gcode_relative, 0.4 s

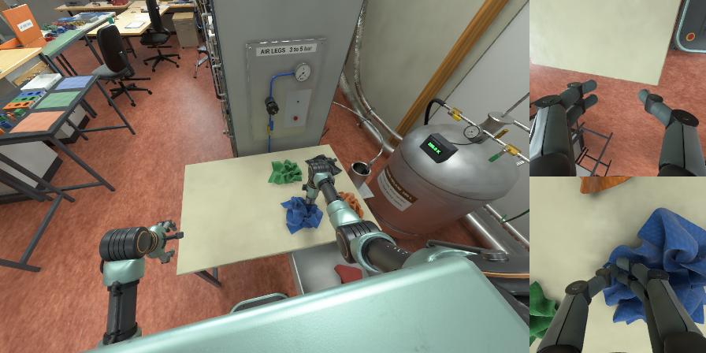R 532 -324 799, 0 0 -100, -96 27 0, 0, tips 0 -8 147, 12 6 148, -12 5 148. L 398 259 963, 35 0 -94, -94 0 -35, 58, tips 0 38 146, 12 -37 146, -12 -37 147. Base. Head -12 52. Camera 125 -15 1594, 60 -13 -79, -21 -98 0

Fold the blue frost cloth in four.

T1 G91 G1 X0.0 Y0.0 Z0.0 A0.0 B0.0 C0.0 S0.4
T1 M100 (thumb) 0.0 26.3 -15.6
T1 M100 (index) 0.0 -16.5 -10.7
T1 M100 (middle) 0.0 -21.2 -11.2
T2 G91 G1 X0.0 Y0.0 Z0.0 A0.0 B0.0 C0.0 S57.9
